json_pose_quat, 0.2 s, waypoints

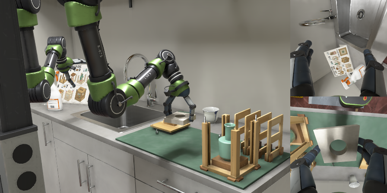R 494 -226 169, 0 0 -100, -15 99 0, 88, tips 0 -53 145, 12 52 146, -12 52 147. L 461 480 291, 82 16 -54, -57 18 -80, 126, tips 0 75 145, 12 -74 147, -12 -74 147. Base. Camera -443 -1083 559, 64 73 -23, 74 -67 -5
{"right": {"position": [0.494, -0.226, 0.169], "rotation": [0.001, -0.078, 0.997, 0.002], "gripper": 0.088, "thumb": [0.000, -0.053, 0.145], "index": [0.012, 0.052, 0.146], "middle": [-0.012, 0.052, 0.147]}, "left": {"position": [0.461, 0.480, 0.291], "rotation": [0.408, -0.590, 0.651, -0.247], "gripper": 0.126, "thumb": [0.000, 0.075, 0.145], "index": [0.012, -0.074, 0.147], "middle": [-0.012, -0.074, 0.147]}, "base": [0.000, 0.000, 0.000]}

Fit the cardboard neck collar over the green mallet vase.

{"right": {"position": [0.498, -0.285, 0.218], "rotation": [-0.002, -0.066, 0.998, -0.001], "gripper": 0.073, "thumb": [0.000, -0.044, 0.146], "index": [0.012, 0.044, 0.147], "middle": [-0.012, 0.043, 0.148]}, "left": {"position": [0.461, 0.481, 0.291]}}
